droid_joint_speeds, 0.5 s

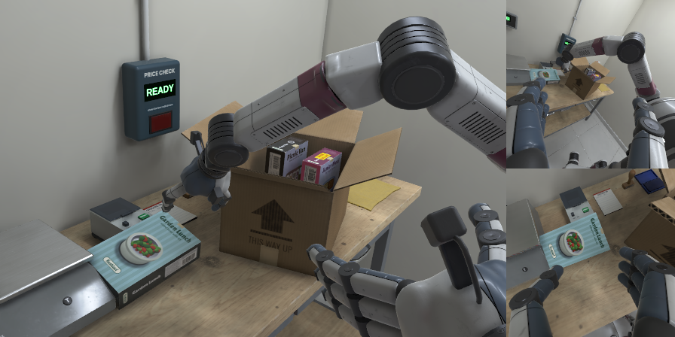R joints 126 -8 -28 81 -11 -28 158, 642 -470 249, 26 -55 -79, -91 -42 0, 85, tips 0 -52 145, 23 51 147, 0 51 147, -23 51 147. L joints 137 52 44 111 28 -46 11, 459 72 487, -2 -99 -11, -92 -3 40, 126, tips 0 76 145, 23 -74 147, 0 -74 147, -23 -74 147. Torso joints 338. Camera 651 403 708, -14 -91 -40, -99 13 7

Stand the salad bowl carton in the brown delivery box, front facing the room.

[-0.34, 0.47, 0.34, -0.70, 0.14, -0.46, -0.34, 0.34, 0.000, 0.000, 0.000, 0.000, 0.000, 0.000, 0.000, -0.002, 0.000, 0.000, 0.000, 0.000, 0.00, 0.00, 0.00, 0.00, 0.00, 0.00, 0.00, 0.00, 0.000, 0.000, 0.000, 0.000, 0.000, 0.000, 0.000, 0.000, 0.000, 0.000, 0.000, 0.000, 0.000]
